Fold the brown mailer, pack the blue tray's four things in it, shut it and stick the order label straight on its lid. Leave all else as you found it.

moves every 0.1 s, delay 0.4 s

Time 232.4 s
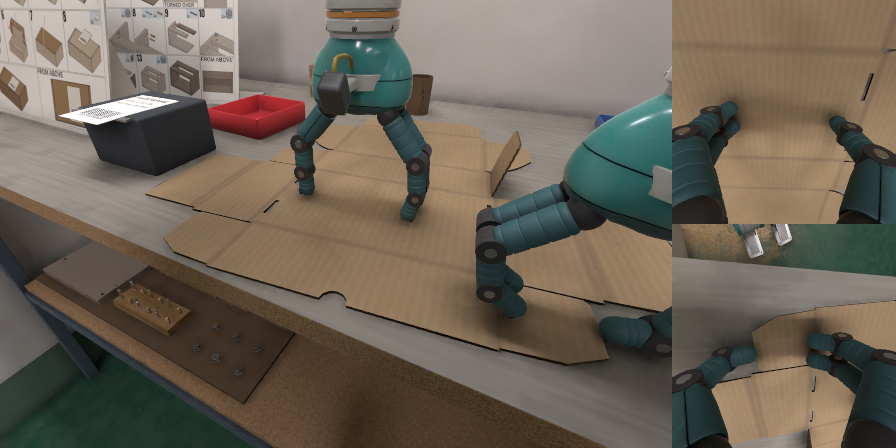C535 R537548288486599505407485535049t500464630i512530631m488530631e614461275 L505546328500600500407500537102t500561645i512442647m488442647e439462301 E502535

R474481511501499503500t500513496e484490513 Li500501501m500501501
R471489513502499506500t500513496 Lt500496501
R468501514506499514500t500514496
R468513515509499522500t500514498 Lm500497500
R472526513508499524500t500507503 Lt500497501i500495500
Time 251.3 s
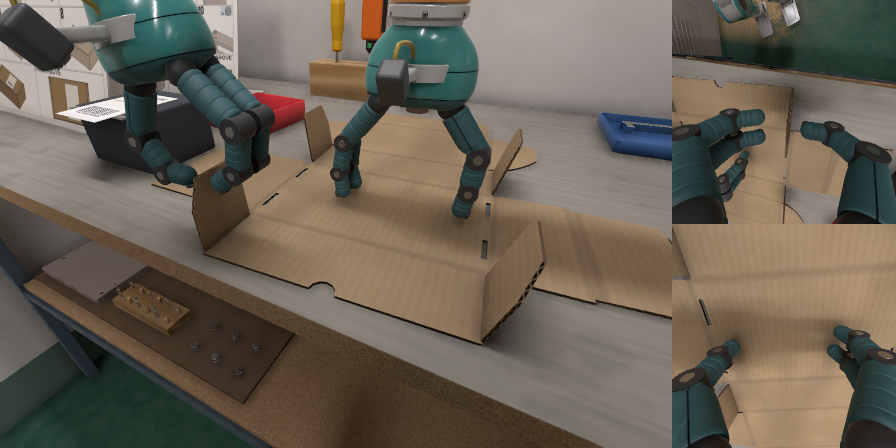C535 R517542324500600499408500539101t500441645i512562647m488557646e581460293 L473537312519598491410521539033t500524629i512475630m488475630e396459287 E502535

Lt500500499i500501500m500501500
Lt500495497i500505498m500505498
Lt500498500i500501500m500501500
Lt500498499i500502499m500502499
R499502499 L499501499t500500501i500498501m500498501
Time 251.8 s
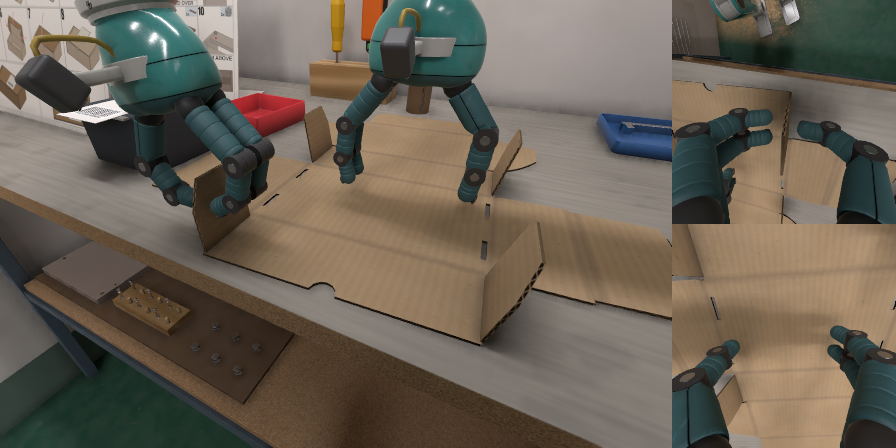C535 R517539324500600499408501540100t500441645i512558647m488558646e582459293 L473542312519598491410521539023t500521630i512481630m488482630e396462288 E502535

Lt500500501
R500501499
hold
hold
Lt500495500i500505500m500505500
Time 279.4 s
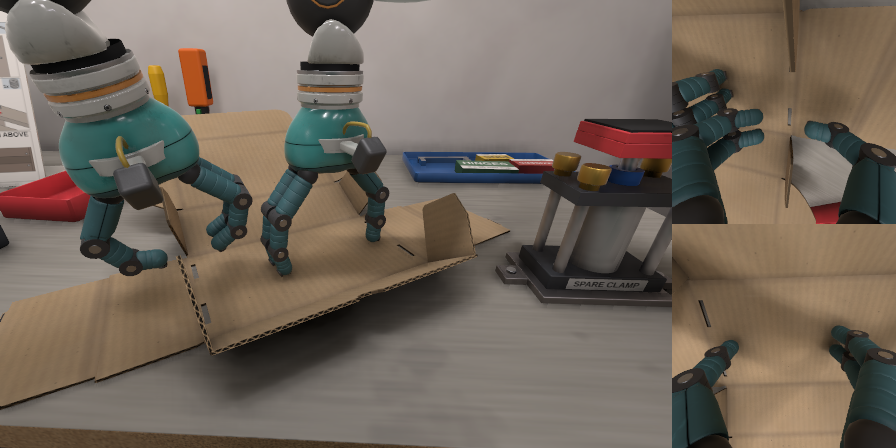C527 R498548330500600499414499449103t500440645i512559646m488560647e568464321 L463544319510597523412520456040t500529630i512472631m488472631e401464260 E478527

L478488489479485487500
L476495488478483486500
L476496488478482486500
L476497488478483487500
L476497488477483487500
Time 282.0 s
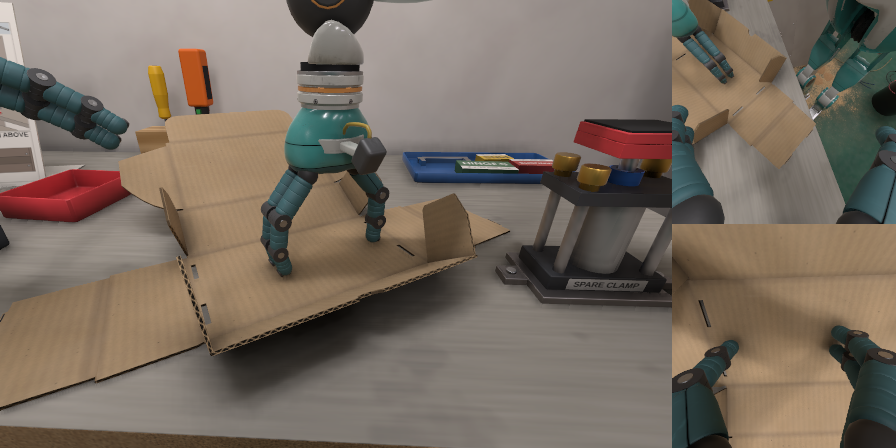C527 R498548330500600499414499449103t500440645i512559646m488560647e568464321 L441519303562574474464498407126t500601626i512400630m488399629e386467246 E478527

L503519507500480491500
L503520507500480491500e490514480
L504522509500480491500e492515482
L504525511499480491500
L504533517499486494500
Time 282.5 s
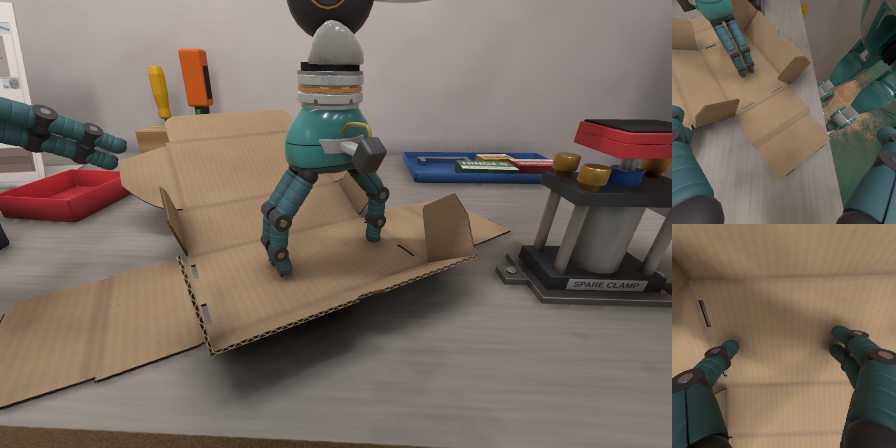C527 R498548330500600499414499449103t500440645i512559646m488560647e568464321 L442527306575566493490500400126t500602626i512398629m488398629e381474238 E478527

L506538523500493497500e514535511
L515533526
L525522525
L532510524
L534503519
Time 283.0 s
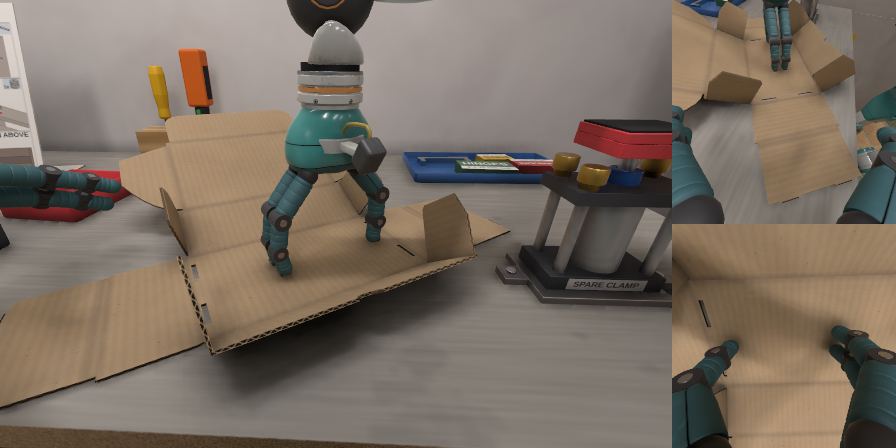C527 R498548330500600500414499449103t500440645i512559646m488560647e568464321 L445540312582554519524498403126t500602626i512398629m488398629e379484232 E478527

L530495506
L524491491501499500500
L518492481504500500500e488491489
L517496478507500501500
L517502482508496501500
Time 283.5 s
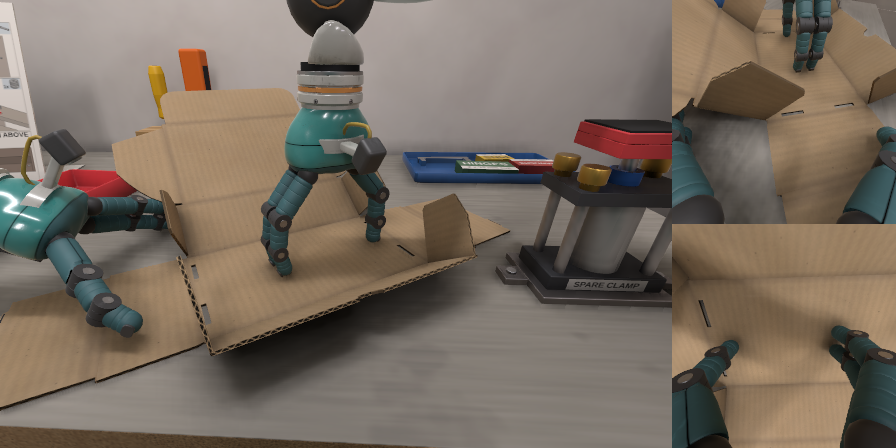C527 R498548330500600499414499449103t500440645i512559646m488560647e568464321 L458550324582553521526498404126t500602626i512398629m488398629e390495243 E478527

L518506487508491501500
L516504495503487499500i500502501
L511498501497486497500
L502490503491491492500i500502501
L494485502488496489500
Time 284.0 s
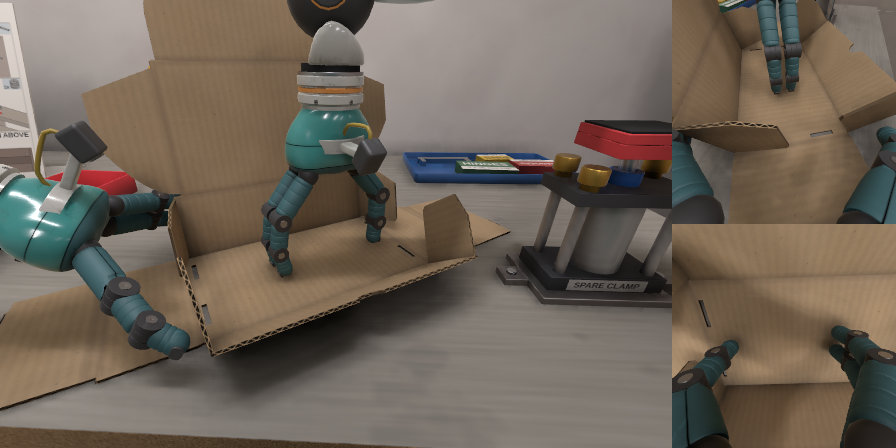C527 R498549330500600499414499449103t500440645i512559646m488560647e568464321 L469547316580551532533508406126t500602626i512396627m488398629e384492237 E478527

R502512499500501499500 L492488503492498492500
Li500498498
Li500497498
L500500502499500500500
Li500497498
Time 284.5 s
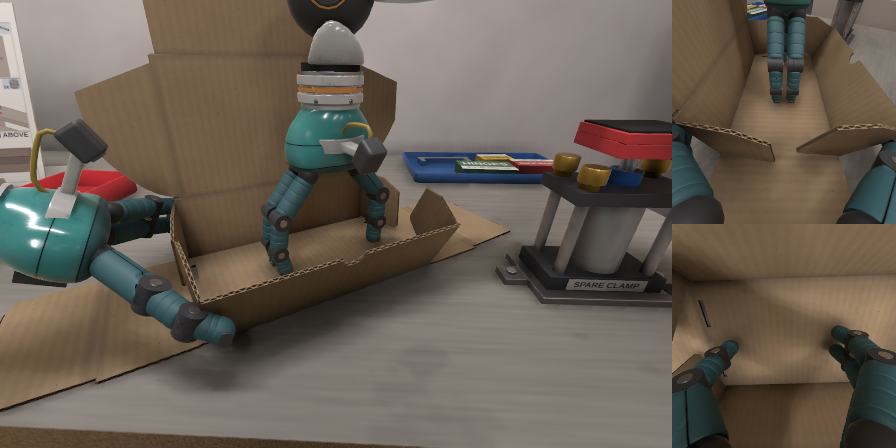C527 R498548330500600499414499449103t500440645i512559646m488560647e568464321 L471544315578547541547497412126t500602625i512400630m488398629e382490235 E478527

hold
Rm500497501
Li500502501m500507504
L500500502498500500500i500502502m500513509
L500501502498500499500m500513508
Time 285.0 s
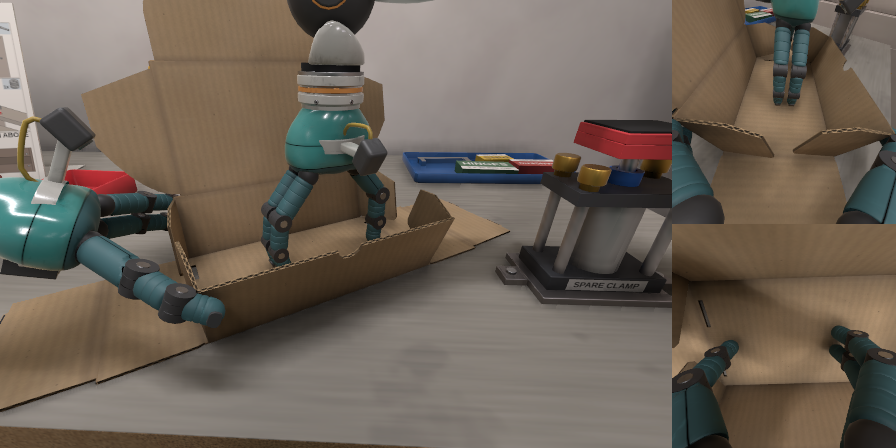C527 R498548330499600500414499449103t500440645i512559646m488560647e568464321 L470543315580546540548494412126t500602625i512396627m488398629e382491234 E478527

L500501501497500499500m500512508
L500501501497500499500m500510506
L501501501497500499500t500495504i500506505m500505503
Lt500488509i500511509m500510505
L501502500497500499500t500480513i500516511m500517507
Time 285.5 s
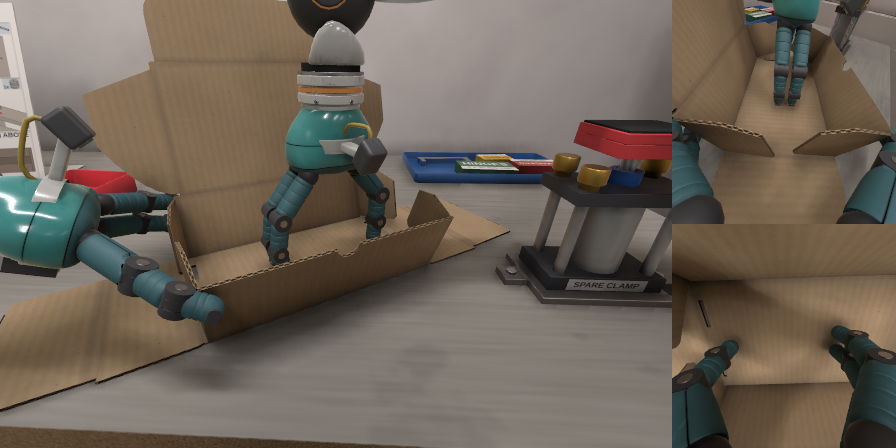C527 R498548330499600500414499449103t500440645i512559646m488560647e568464321 L470543316580546539547493412126t500602625i512395626m488410636e382491235 E478527

L501502501497500498500t500481512i500514510m500518507
L502503501497500499500t500483510i500512507m500518507
L503504501497500499500t500486507i500509504m500518507
L503504500496500499500t500484508i500512504m500521508
Lt500481510i500514506m500527510
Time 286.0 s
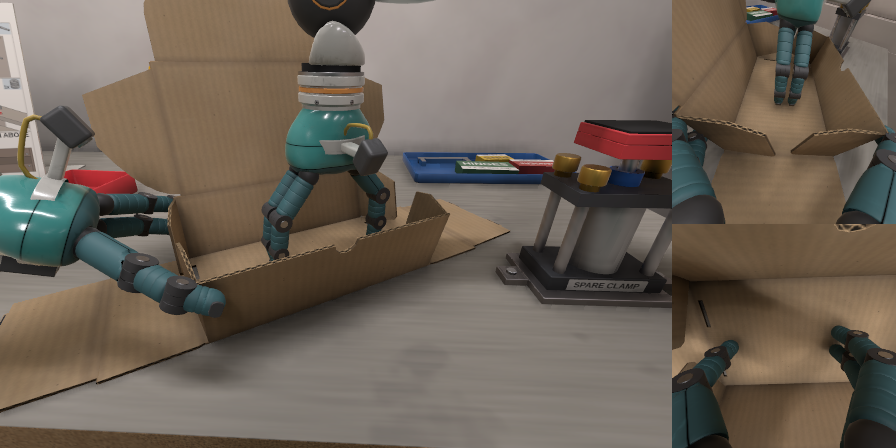C527 R498548330499600500414499449103t500440645i512559646m488560647e568464321 L469543316580546538548490413126t500596630i512402632m488415640e382491235 E478527

L502504499497500499500t500486507i500516506m500524508
L503504500497500498500t500487506m500524508
Lt500481508i500516506m500531506
Lt500480508m500532506
Lt500480508
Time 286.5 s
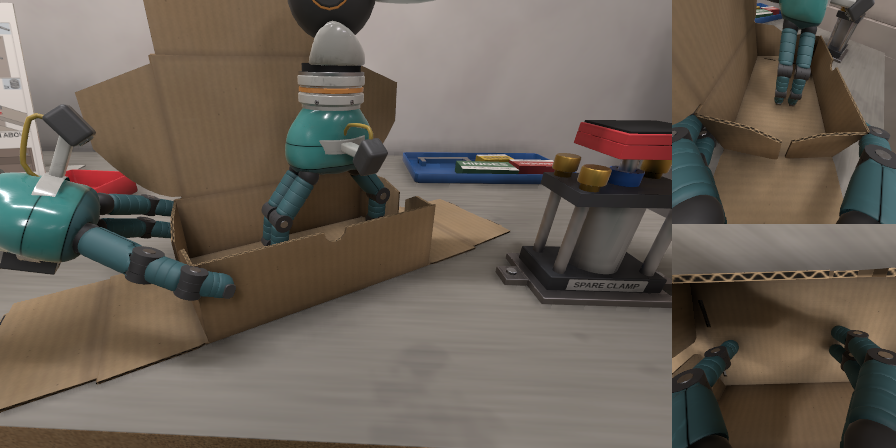C527 R498549330499600500414499449103t500440645i512559646m488560647e568464321 L469542316581546537547487413126t500579641i512422642m488425645e383491235 E478527

Li500513505m500530505
Lt500480508i500514505
hold
Lt500480508i500516505m500529506
hold
R502506500t500511502i500493501m500494501 Lt500481507i500517505
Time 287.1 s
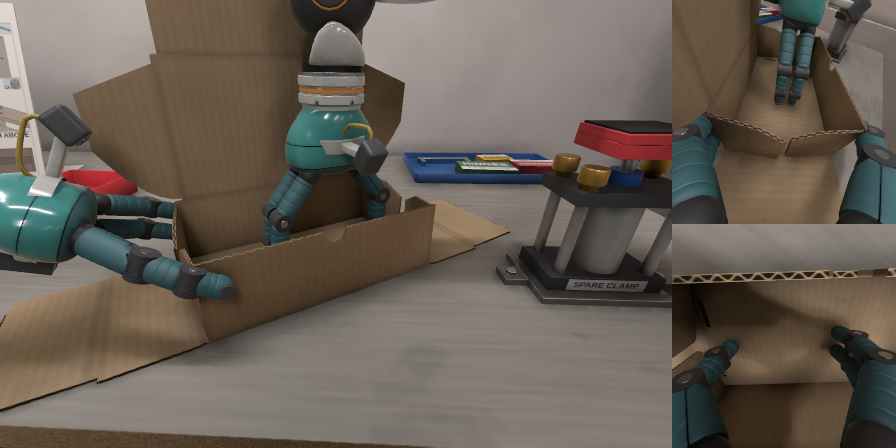C527 R498548330499600500414499449103t500440645i512559646m488560647e568464321 L469542316581545537547487413126t500583640i512428646m488427645e383492235 E478527

R502487501t500520502i500486502m500487502
R501466502t500529500i500479501m500479501
R499451503500501500500t500524498i500482500m500481500e504473497
R504454504t500486499i500503499m500504499e508473495 Lt500481508i500516505m500526505
R517466511499501501500t500485500i500501496m500502499
R530478519498501503500t500494495i500493485m500495488 L500505498i500517505
R539491522497500503500t500507491i500488484m500490489 L498506497
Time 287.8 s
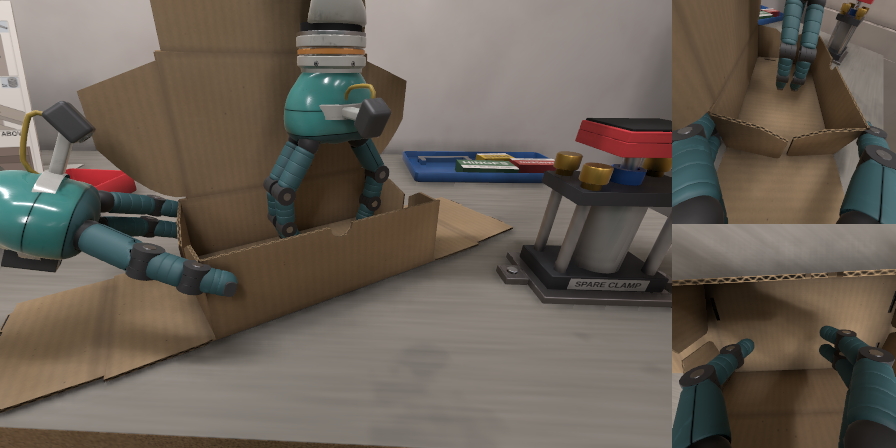C527 R498536330500600499414500450059t500466646i512541648m488542648e570457320 L470542316581545537548486413126t500584640i512430647m488429646e382491235 E478527

R543497524498500503500t500511489i500490488m500489485 L497505496
R543500524498500504500t500511487i500497494m500497493 L497505496
R530501517498500503500i500498498m500497494
R511501507t500507497m500498499
Rt500505505i500494498m500493498
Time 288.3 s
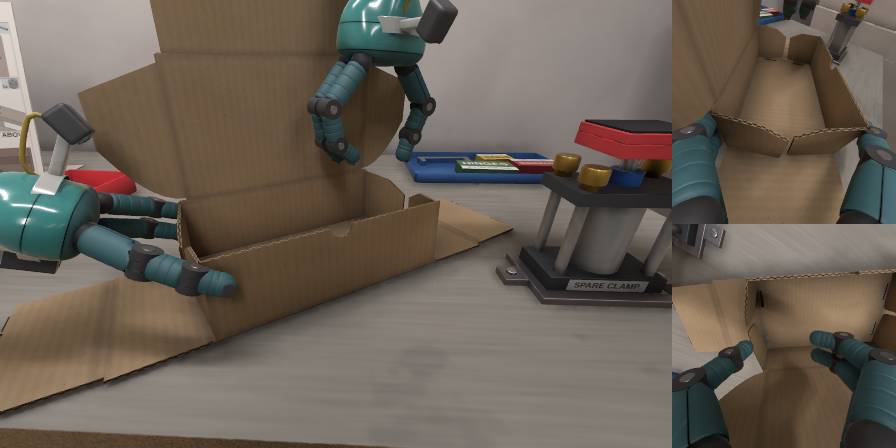C527 R514525340496600497413494451056t500461638i512532632m488535636e585453315 L469542316581545537547486413126t500585639i512431647m488430646e382492234 E478527

Rt500496504i500500501m500498499
Rt500499499i500500501m500499499
R500500500t500503495i500497499m500496498 L500500500500500500500
Rt500511494i500492497m500492497
Rt500513494i500490496m500490497
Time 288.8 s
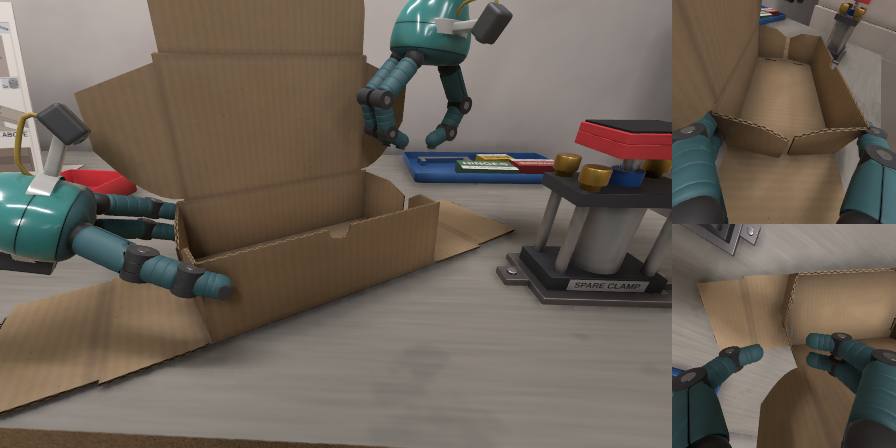C527 R522525344493600495413491451041t500470634i512527630m488528631e591453313 L469542315582545537547485413126t500585639i512431648m488430647e382492234 E478527

Rt500511495
Rt500506497
Rt500489503i500510503m500509503 Lm500524504
Rt500486504i500511504m500511503
R505502503500500501500 L500502499
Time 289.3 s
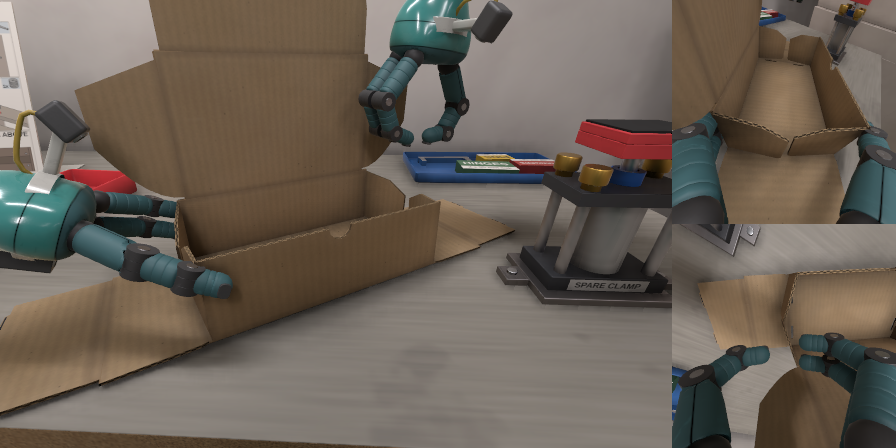C527 R522524344493600495413491451022t500481626i512520627m488520628e591453313 L469542316582545537547486413126t500585639i512432648m488430647e382492234 E478527

R525505514499500502500t500495502 L499504498498500500500
R544511524498500504500t500498501 L499506497496500500500
R545521524498500504500 L499505497
R536530520498500503500
R527537515498500502500
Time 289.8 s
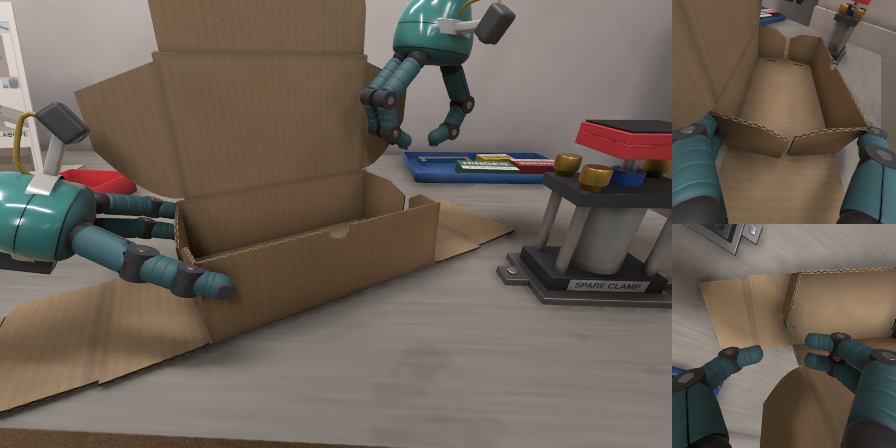C527 R526525347492599494414490451043t500469629i512529631m488529630e594454312 L469542315582545537547485413126t500585639i512432648m488430647e383492234 E478527

R522540512499500502500e503515500
R513538508e499513502
R505532504
R500525500
R498516499
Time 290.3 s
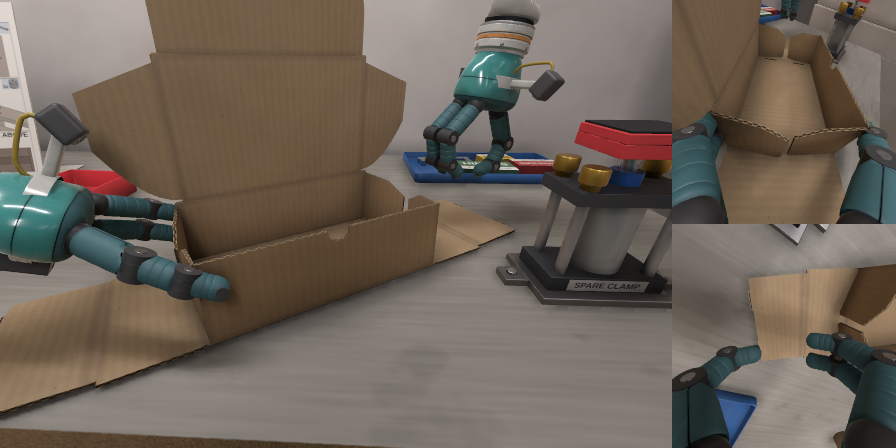C527 R543540356486599490414483451044t500468630i512530631m488530630e601460309 L469542315582545536547485413126t500585639i512431648m488430647e382492234 E478527

R498507499
hold
hold
R495504496
R492504493 Li500517504m500523504
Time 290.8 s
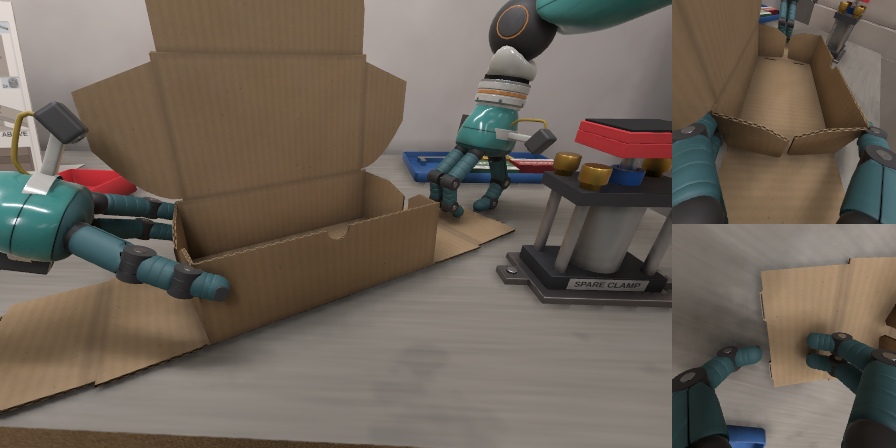C527 R545552358485599491414483451044t500469629i512530631m488530630e599466311 L469542315581545536547486413126t500585639i512431648m488430647e382492234 E478527

R490504491
R490503490t500500502
hold
R495503495t500503502
R497496497
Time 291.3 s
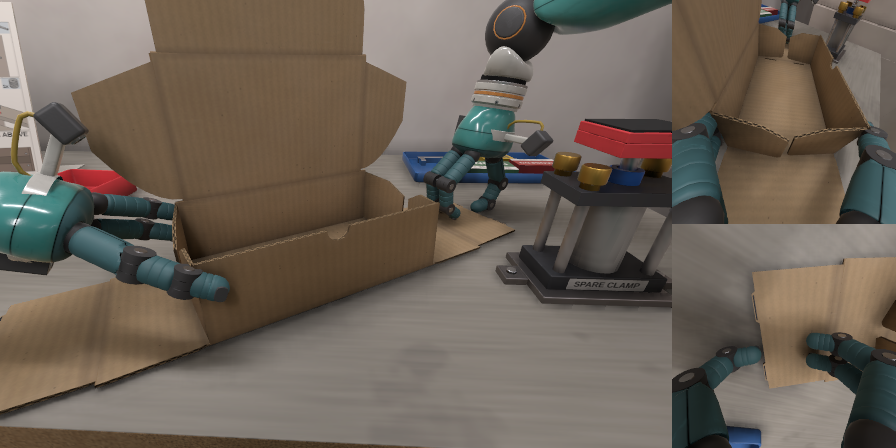C527 R543552356486599492414484451044t500468628i512530631m488530630e599466311 L469542315582545536547486413126t500585639i512432648m488430646e382492234 E478527

R498487497t500505501
R495477497t500507500
R491473495t500507499
R487473493t500507498e499486499
R484474491
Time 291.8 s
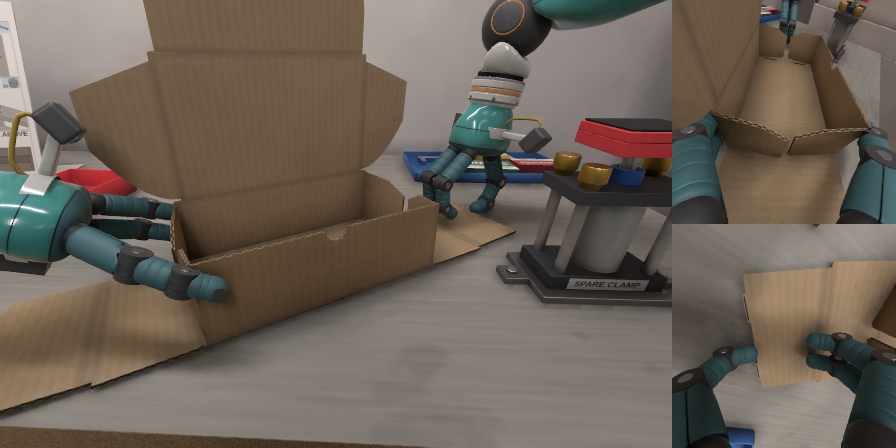C527 R543549354486599491414483451048t500465632i512530631m488530630e600464310 L468542315582545536546486413126t500586639i512432648m488430647e382491234 E478527

R482476490t500507497
R482480490 L501505499
R488488494
R495496498t500501499
R500500500t500497500
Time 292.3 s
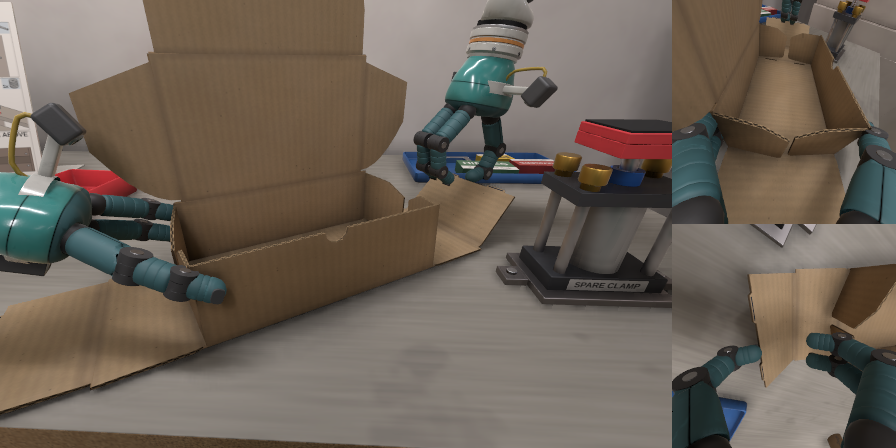C527 R537536351485599491414483451042t500470631i512530631m488530630e600458309 L468542315582545536546485413126t500586639i512432648m488430647e382492234 E478527

Rt500496501
Rt500496501
hold
Rt500499500 Lm500521504
R500501501
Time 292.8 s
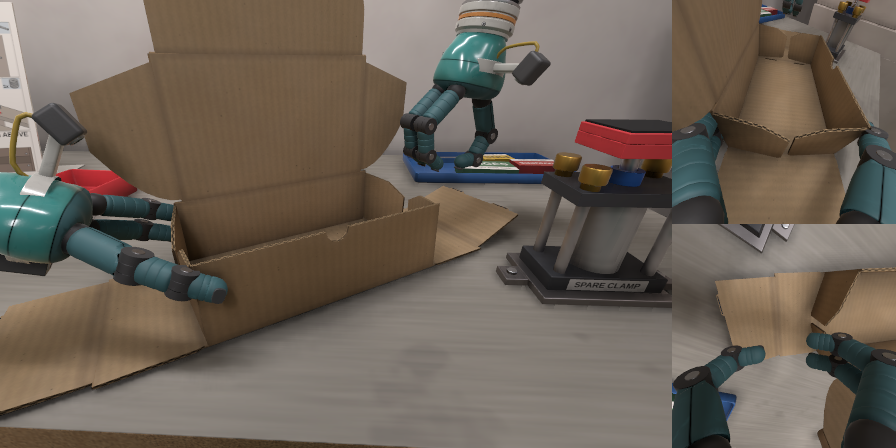C527 R533533349485598491414483451041t500472629i512530631m488530630e599457310 L469542315582545536547485413126t500586639i512432648m488430647e382492234 E478527

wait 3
R507499504499500502500 Lt500490505i500508503m500510503
R514499508498500504500 Lt500501500i500500501m500500501
R516500509497500505500 Lt500501500i500499500m500499500
R514502509497500505500 Lt500502499i500499500m500498500
R512503507497500505500 Lt500502499i500498500m500498500
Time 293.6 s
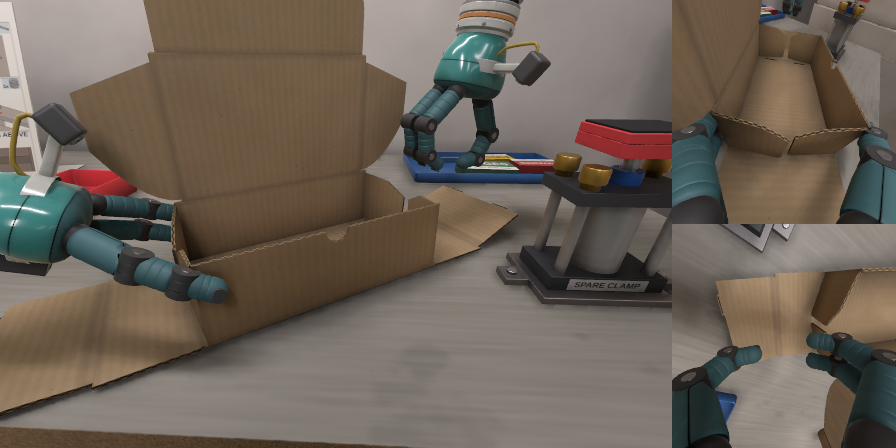C527 R535533350484598490415481451043t500469630i512530631m488530630e600457309 L469542315582545536547485413126t500586639i512432648m488430647e382492234 E478527

R511505505497500505500 Lt500502498i500493497m500492497
R509507505497500506500 Lt500499500i500491495m500490495
R507508505497500506500 Lt500494503i500491495m500493496
R507509504497500505500 Lt500491505i500494496m500497498
R507508503497500505500 Lt500490506
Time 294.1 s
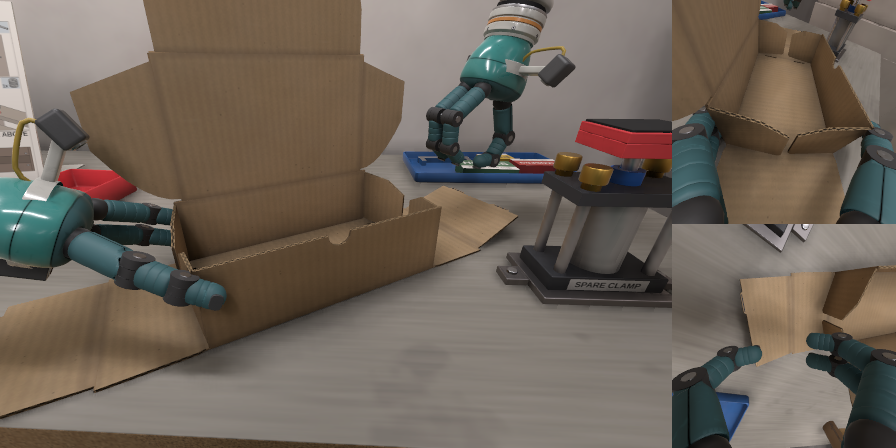C527 R542533354475596485417471453043t500469630i512530631m488530630e604460307 L469543314582546535547483413126t500592636i512424646m488424646e382492234 E478527

R507508503497500506500 Lt500495504i500506503m500503502
R506507503497500506500 Lt500494504i500513507m500509504
R504505502 Lt500490505i500519508m500514506
Li500515506
Lt500493503i500507503m500506502
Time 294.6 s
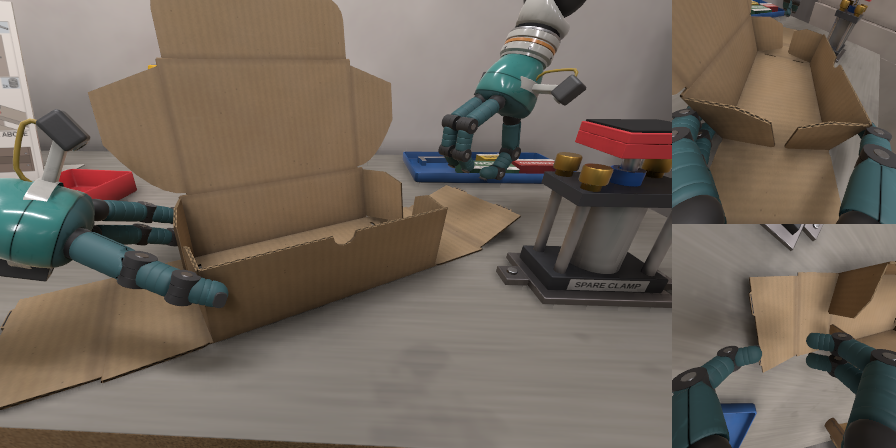C527 R545537356465591479421459455043t500469630i512530631m488530630e604464307 L469543314582546535547483413126t500586639i512413639m488417641e382492234 E478527

R500501500 Lt500496502i500500501m500502501
Lt500498501i500498500m500501501
Lt500499501i500499500m500501501
Lt500499500m500501500
L500501499i500501500m500501500
